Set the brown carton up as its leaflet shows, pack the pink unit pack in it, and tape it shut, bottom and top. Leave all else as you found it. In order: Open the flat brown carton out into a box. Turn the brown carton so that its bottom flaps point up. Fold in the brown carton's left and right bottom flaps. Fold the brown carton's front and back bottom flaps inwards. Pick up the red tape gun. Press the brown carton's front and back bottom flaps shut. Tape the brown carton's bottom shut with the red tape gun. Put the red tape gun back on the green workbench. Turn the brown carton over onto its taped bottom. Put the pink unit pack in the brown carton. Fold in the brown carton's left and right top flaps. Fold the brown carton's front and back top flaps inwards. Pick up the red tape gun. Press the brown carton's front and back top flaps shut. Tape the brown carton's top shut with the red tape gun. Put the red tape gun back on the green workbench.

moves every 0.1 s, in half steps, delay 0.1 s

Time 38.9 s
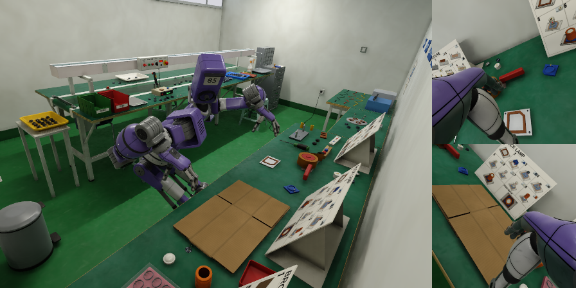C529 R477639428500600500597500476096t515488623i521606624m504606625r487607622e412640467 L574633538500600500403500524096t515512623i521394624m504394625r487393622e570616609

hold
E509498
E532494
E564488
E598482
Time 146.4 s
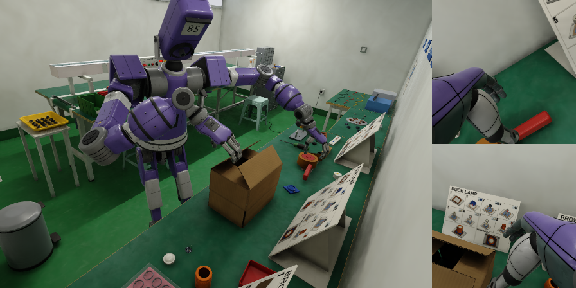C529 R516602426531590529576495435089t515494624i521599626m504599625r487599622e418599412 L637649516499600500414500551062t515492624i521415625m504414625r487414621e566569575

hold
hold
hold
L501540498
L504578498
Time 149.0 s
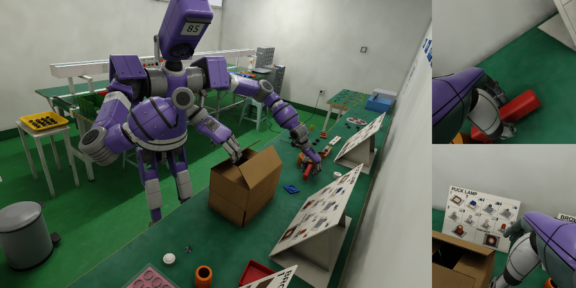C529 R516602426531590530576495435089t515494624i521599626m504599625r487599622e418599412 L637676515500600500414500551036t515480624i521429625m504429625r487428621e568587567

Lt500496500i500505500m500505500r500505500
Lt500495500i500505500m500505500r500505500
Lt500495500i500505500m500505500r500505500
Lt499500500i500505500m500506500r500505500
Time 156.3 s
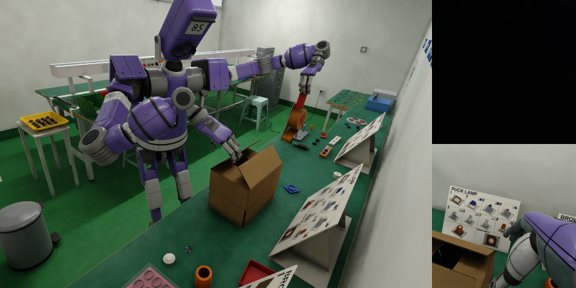C529 R516602426531590530576495435089t515494624i521599626m504599625r487599622e418599411 L610574533500598482567513573016t513473624i520441625m505442625r488452620e565556575

E617475
E596479
Lr500501500 E562487
hold
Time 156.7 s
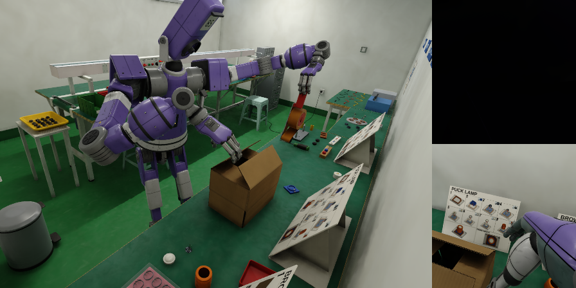C529 R516602426531590530576495435089t515494624i521599626m504599625r487599622e418599411 L610574533500598482567513573016t515473624i524442625m504442625r488451620e565556575

hold
Lr500499500
hold
hold
Lt506468488r500501500
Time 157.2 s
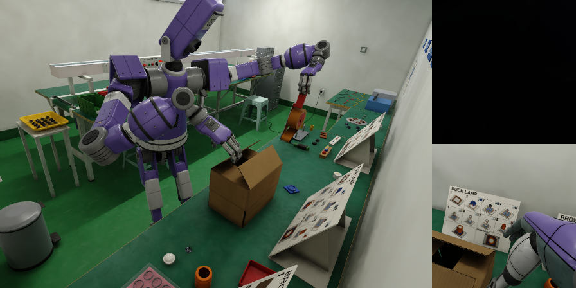C529 R516602426531590530576495435089t515494624i521599626m504599625r487599622e418599411 L610574533500598482567513573016t515473624i524442625m504442625r488451620e565556575

hold
B501497501
Lr500499500 B503491501
L497496499500500500500 B505484502
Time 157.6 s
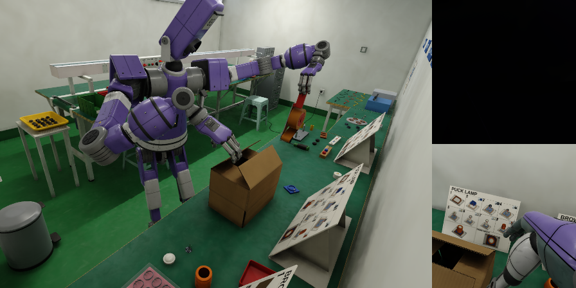C529 R516602426531590529576495435089t515494624i521599626m504599625r487599622e418599411 L610574533500598482567514573016t516473624i524442625m504442625r488452620e565556574

B508477503
Li496520491r500501500 B510472504
B511468505
B512467505
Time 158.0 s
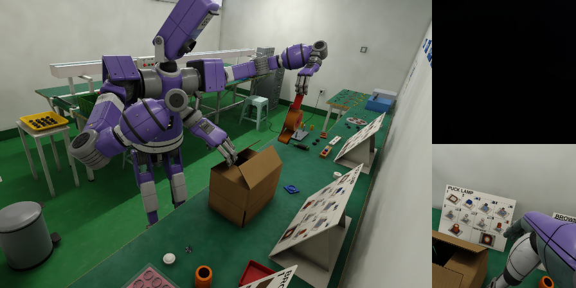C529 R511602419531590530577495436089t515494624i521599626m504599625r487599622e413599404 L604574527500598482566514574016t516473624i525442625m504442625r488451620e559556568

Lt506467487r500499500 B512465505
B512465505
B511468505
B511471504
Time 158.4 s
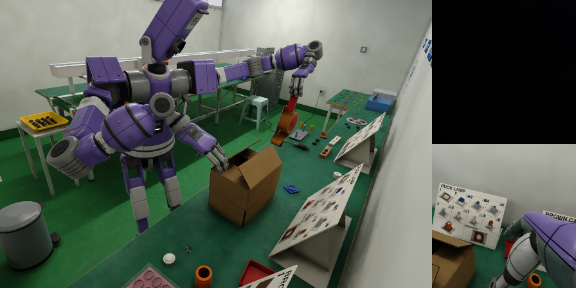C529 R503602408530590530578495437089t515494624i521599626m504599625r487599622e406599391 L595574517500598482565514575016t516474624i527443625m504442625r488451620e549556558

Lt507467487i492520491r500501499 B509476503
B506482503
B504488502
Li489519490
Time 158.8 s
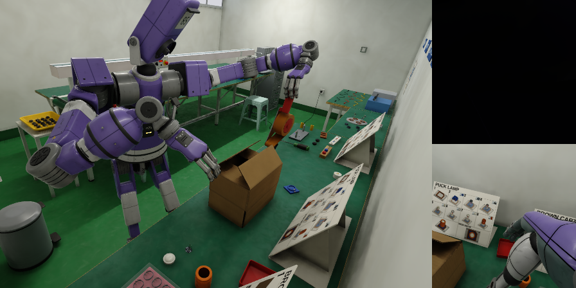C529 R497602399530590531578495438089t515494624i521599626m504599625r487599622e400599382 L588574509500598482564514575016t517475625i530445625m504442625r488452619e541556550

hold
hold
hold
hold
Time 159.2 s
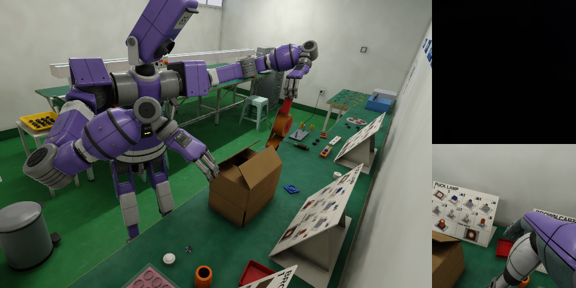C529 R497602399530590531578495438089t515494624i521599626m504599625r487599622e400599381 L587574509500598482564514575016t518474625i526443625m504443625r488452619e541556549

hold
Lt505466486m501508496
hold
hold
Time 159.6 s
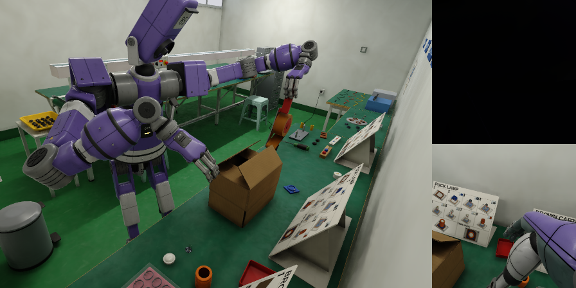C529 R496602399530590531578495438089t515494624i521599626m504599625r487599622e400599381 L587574509500598482564514575016t518474625i525443625m504444625r488452619e541556549

hold
R526506534 L497496497
R555512570500502500500 L496498495t504467487i494523489
R571516590 L496498493
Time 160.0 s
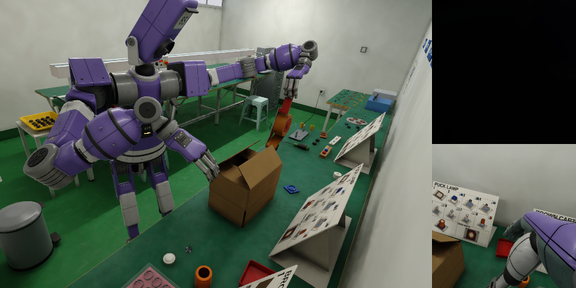C529 R498603401530590531578495438089t515494624i521599626m504599625r487599622e402599381 L587574508500598482564514575016t519474624i526443625m505443625r488452619e541556549

R568514585500502500500 L496498495
R565514583500502500500 L492496494i498522490m500507497
R563516584 L492498492
R563516584500502500500e584500539 L493500491t503467487i500521491m500506498
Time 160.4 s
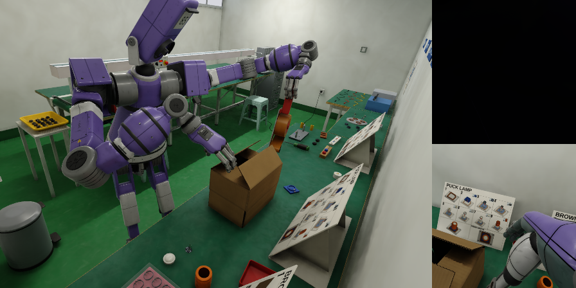C529 R512606419530590530577496437089t515494624i521599626m504599625r487599622e422601386 L586574507501598482564513575015t519474624i520442626m505445624r488452619e541557549

R563518582e578498542 L494502493t501467487i502520492e499510504
R552522564499502498500 L495512495t500467487i499522490e496518507
R537526550 L494522493i494524488m500508496e491514513
R523534531t500505500i500496500m500495500r500495500 L491532490e488500518
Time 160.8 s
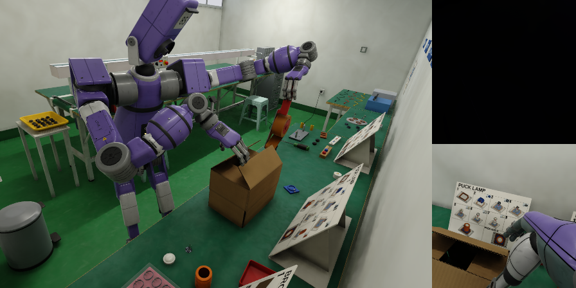C529 R525610436530591530577496436090t515494624i521599626m504599625r487599622e438602395 L585576506501598482564513575016t518473624i525442626m504442626r488452619e541560550

R514548519 L492540492i496523489m501510495e483488521
R507552509t500505500i500496500m500495500r500495500 L493534496i498522490e485484519
R501550502t500501500i500499500m500499500r500497500 L493522498e487488514
R498550501t500508501i500496500m500497500 L492516494t502468488i502520492m500507497
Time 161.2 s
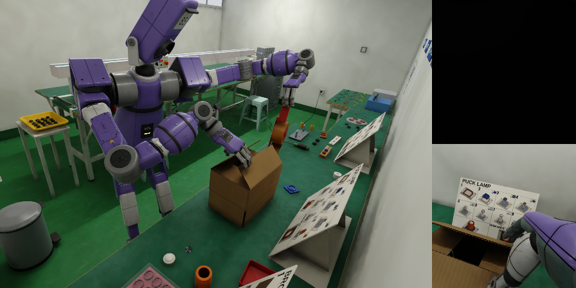C529 R529619441531590530576495436080t515499624i521595626m504594625r487594622e440606399 L584583504500598482564513575015t518473624i518441625m505444625r488452619e538559554

R498552499 L492516492t500468487i504518492
R499548498 L493516490
R499548498t499505500i500497500m500498500 L490520488501500498500t499468488i501521491
R498542501t499505499i500497500m500497500r499498501 L493516491
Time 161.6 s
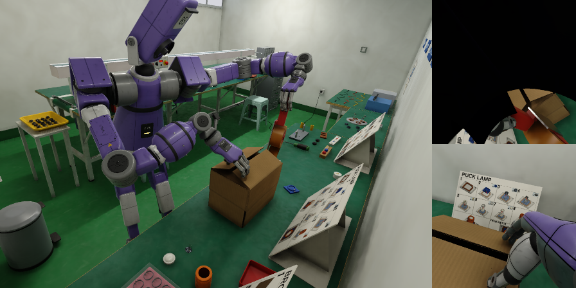C529 R529628441532590530576494436070t516506625i521591626m504592625r488594621e436611400 L582587502500598482564513575016t518473624i520441626m505443626r488452619e536557555

R498530501t499505499i500496500r499498501 L497508497t500469488i500522490m500509496
Rt499502500m500499500
R500514500501500502500t498499500i501500500r499499500
Rt498497500i500502500m500501500
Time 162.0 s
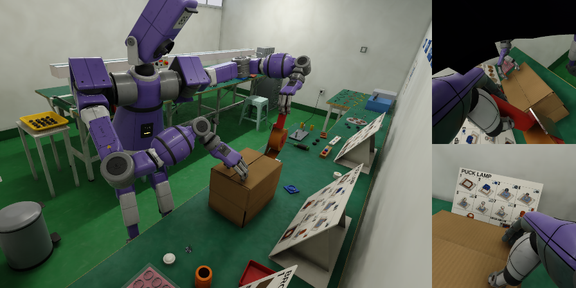C529 R529631441532590529576494436063t517510625i521587626m504589625r489593621e435613401 L581590501502598483565512575016t515473624i520441625m505442626r488452619e535556556

R500514500t498496500i500503500m500502500
Rt498496500
Rt498495500i500502500 L498496499
Rt498495500 L492498492498502501500
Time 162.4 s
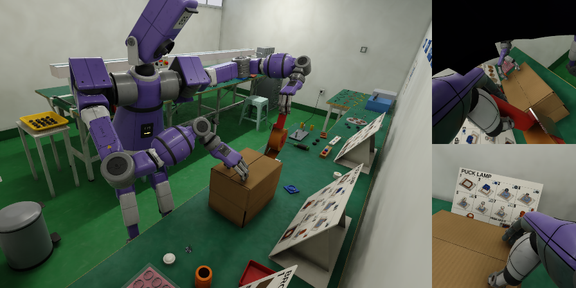C529 R529631441532590529576493436066t517509625i521589626m504591625r489592621e435613401 L581590501501598482564512575016t515473624i520441625m505442626r488452619e535556556

Rt498495500 L483500484496506501500
Rt498495500i500501500 L478500481496508501500
L479500483494508502500
Rr498501501 L484500488490504503500
